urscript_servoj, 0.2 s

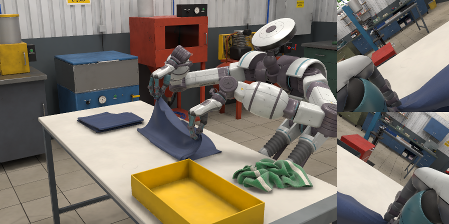R joints 110 45 -49 114 -134 93 -129, 811 -176 192, 21 1 -98, 98 0 21, 0, tips 19 48 152, 30 64 155, 4 64 154. L joints 114 52 -66 109 46 -75 55, 860 222 103, 21 -1 -98, -98 -1 -21, 0, tips 23 -45 153, 30 -64 155, 11 -61 155. Torso joints 239. Base. Camera 1753 1448 658, -50 -81 -29, -85 53 -1
servoj([1.9233, 0.7787, -0.8490, 1.9974, -2.3340, 1.6224, -2.2461]) # right
rq_move(255) # right
set_thumb([0.019, 0.048, 0.152]) # right
set_index([0.030, 0.064, 0.155]) # right
set_middle([0.004, 0.064, 0.154]) # right
servoj([1.9905, 0.9105, -1.1433, 1.9002, 0.8108, -1.3120, 0.9538]) # left
rq_move(255) # left
set_thumb([0.023, -0.045, 0.153]) # left
set_index([0.030, -0.064, 0.155]) # left
set_middle([0.011, -0.061, 0.155]) # left
set_torso([0.239])
set_base([0.000, 0.000, 0.0000])

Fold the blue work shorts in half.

servoj([1.8678, 0.8184, -0.8375, 2.0906, -2.3691, 1.6167, -2.2055]) # right
set_thumb([0.026, 0.082, 0.137]) # right
set_index([0.028, 0.037, 0.142]) # right
set_middle([0.007, 0.052, 0.148]) # right
servoj([1.9684, 0.9328, -1.1435, 1.9441, 0.7735, -1.2970, 0.9861]) # left
rq_move(254) # left
set_thumb([0.026, -0.082, 0.136]) # left
set_index([0.028, -0.037, 0.143]) # left
set_middle([0.007, -0.048, 0.147]) # left
set_base([0.000, 0.000, 0.0001])
